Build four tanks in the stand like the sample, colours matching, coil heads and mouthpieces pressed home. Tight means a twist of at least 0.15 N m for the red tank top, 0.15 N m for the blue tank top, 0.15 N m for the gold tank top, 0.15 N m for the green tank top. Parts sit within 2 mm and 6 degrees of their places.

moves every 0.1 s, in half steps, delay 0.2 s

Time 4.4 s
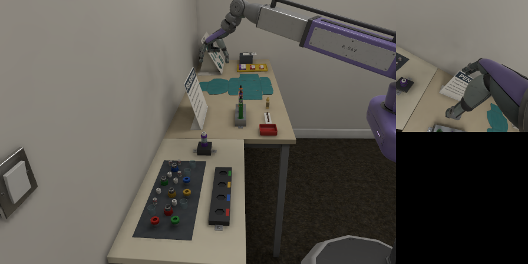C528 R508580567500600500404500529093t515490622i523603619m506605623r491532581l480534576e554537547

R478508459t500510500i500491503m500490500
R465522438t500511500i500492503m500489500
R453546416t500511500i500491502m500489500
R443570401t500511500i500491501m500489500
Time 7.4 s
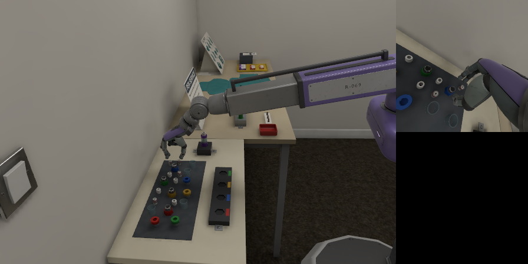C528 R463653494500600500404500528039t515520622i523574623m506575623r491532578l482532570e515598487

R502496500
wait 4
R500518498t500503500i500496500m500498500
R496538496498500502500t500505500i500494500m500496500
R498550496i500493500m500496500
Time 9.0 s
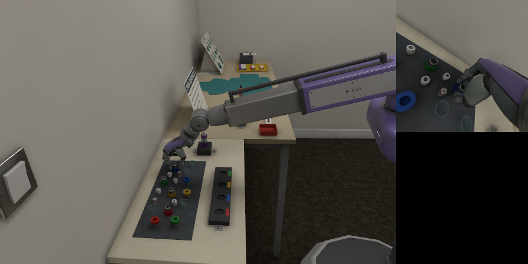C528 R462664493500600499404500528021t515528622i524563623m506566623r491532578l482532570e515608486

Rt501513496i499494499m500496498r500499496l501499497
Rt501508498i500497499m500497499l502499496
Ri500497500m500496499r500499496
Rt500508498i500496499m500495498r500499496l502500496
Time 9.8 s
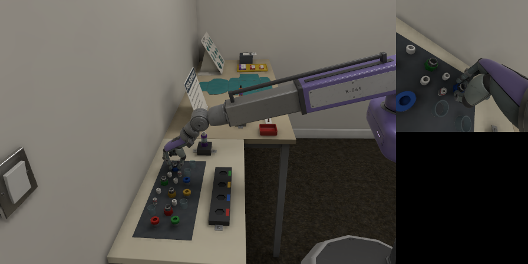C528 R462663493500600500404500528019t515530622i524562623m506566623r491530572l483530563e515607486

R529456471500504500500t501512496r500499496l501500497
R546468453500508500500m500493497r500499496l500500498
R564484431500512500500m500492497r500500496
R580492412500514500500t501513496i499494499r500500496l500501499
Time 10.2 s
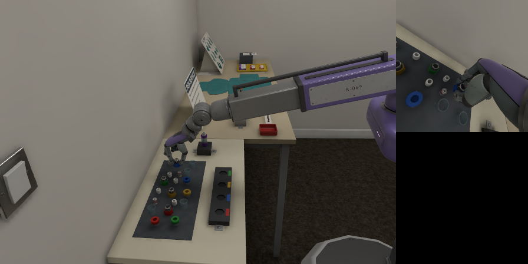C528 R467656488500600500405500530018t515530622i524561623m506565623r492528568l483530558e520601481

R590496401500516500500t501515495
R592498400500516500500t501516495i499493498m499491497r500500497
R592498398500516498500
R592498398500516498500
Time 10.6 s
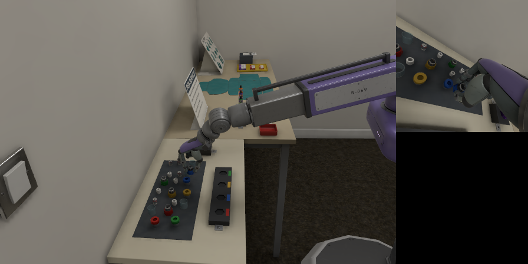C528 R481655472499600500408499538018t515529622i524561623m506565623r492528565l483531557e531600468

R585498407500514500500
R573500420498512500500
R557504440498510498500
R539508458498508498500
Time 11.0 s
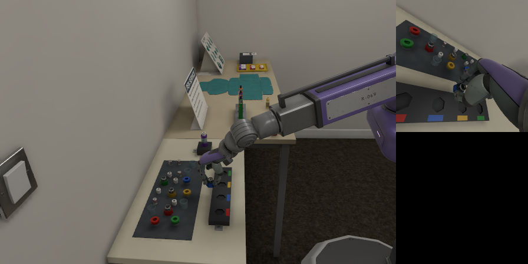C528 R498655452499600501412499548018t515530622i524561622m505565623r492528565l483531557e547599448

R523508476
hold
hold
hold
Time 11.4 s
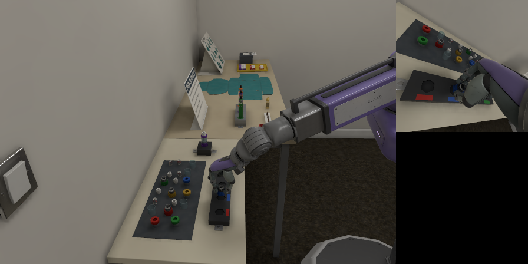C528 R505657444499600500415499552018t515530622i524561622m505565623r492528565l483531557e554600440

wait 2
R500502500502498500500
R498508500504496500500
R498510498504496500500
R498510498504496500500
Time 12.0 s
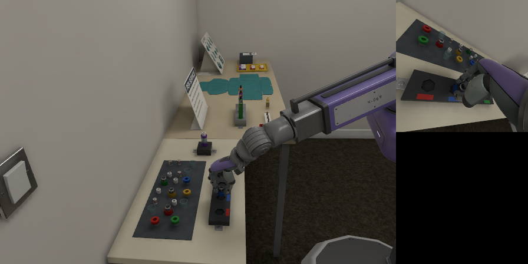C528 R504658444500600501414499551018t515530622i524561622m505565623r492528565l483531557e554601439

R500510500
R500512502
R500512502
R500508500
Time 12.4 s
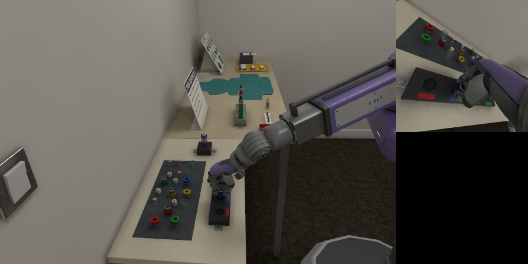C528 R504660444500600503413498549018t515530622i524561622m505565623r492528565l483531557e554603438

R502504500
hold
hold
hold
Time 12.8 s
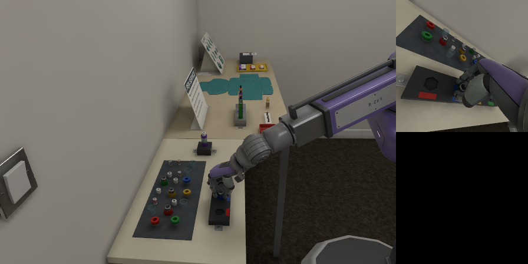C528 R504662444500600503413498549018t515530622i524560622m505565623r492528565l483531557e553605438

Rt501508497i499497499m500496498r500500499
R502496502t500501500i500501500m500500499r500500501l501500500
Rt500499500m500501500r499500500l500500499
Rr500500499l499500500
Rt500499500i500501500m500501500r500500499l500500501
Rt500499500m500501500l500500501
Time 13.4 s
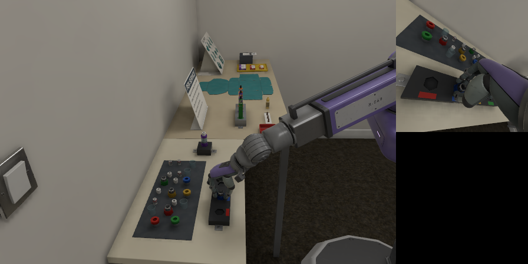C528 R504662444499600503413498549021t515528622i524562622m505567623r492528565l482531556e554604438

Rt500495500i500505500m500505500r500500501
R500496502t500492500i500510500m500508500r500501505l501500505
R500488502t500494500i500510500r500501505l500501509
R500478500i500507500m501504500l500500506
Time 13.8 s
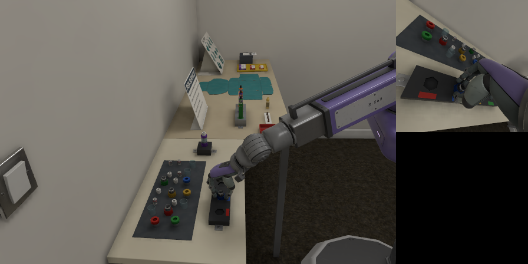C528 R504662444499600503413498549027t515525622i524565622m505570623r492528565l482531557e554604438

R500466500r499502507l500500506
R494458499i499502500r499502507l500500505
R474464495500502500500
R451478486498506500500
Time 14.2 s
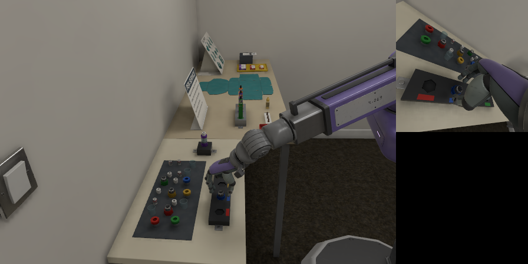C528 R503656444499600503413498549039t515520622i524574623m506575623r491530575l482531566e553600438

R422492479498510500500r500500501l500501502
R398496472498514500500l500501502
R383498469498516500500l500501502
R377498466498516502500l500501502
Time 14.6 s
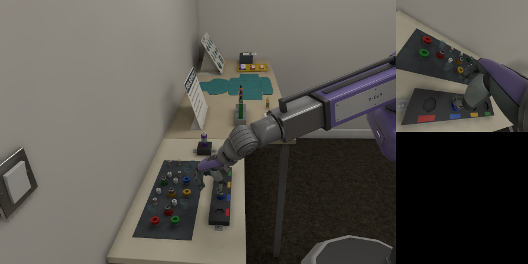C528 R492653441500600502415499553040t515520622i523575623m506575623r491531578l482531568e544598436

R388500471498514502500
R406504475498512502500
R436510483498508502500
R461516490
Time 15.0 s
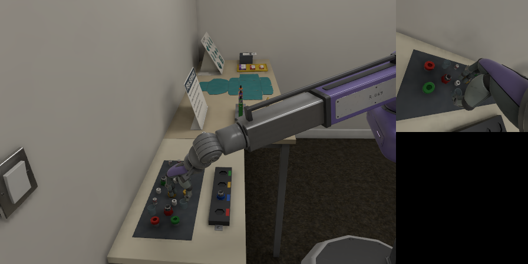C528 R467654434501600501422500563040t515520622i523575623m506575623r491531578l482532570e514599426

R484512496500502502500
hold
hold
hold
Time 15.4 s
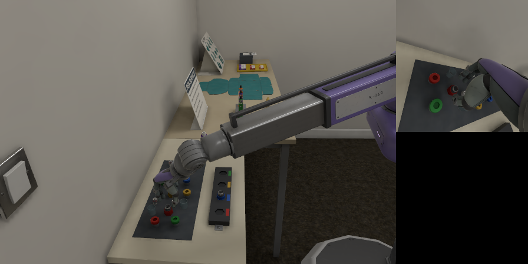C528 R461656432500600500424500564040t515520622i523575623m506575623r491531578l482532570e509601424

hold
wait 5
R500512502t500503500i500499500m500497500
R500526502t500505500i500497500m500495500
R500532502t500505500m500495500
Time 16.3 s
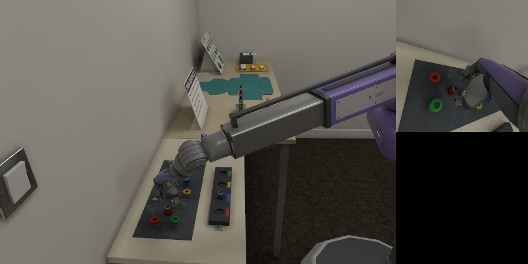C528 R461657432500600500423500564039t515521622i523575623m506575623r491531578l482532570e509602424

R502528500t500504500i500497500m500495500
R502522500t500504500i500497500m500495500
R502516500t500504500m500495500
Rt500504500i500498500m500495500
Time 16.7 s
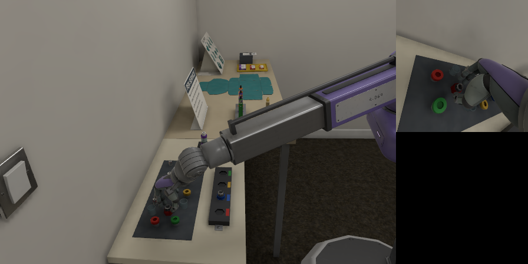C528 R461663432500600500423500564029t515526622i523572623m506569623r491531578l482532570e509606424

R502500502t500504500i500498500m500495500
Rt500499500m500500499
Ri500498500m500501499
Ri500498500
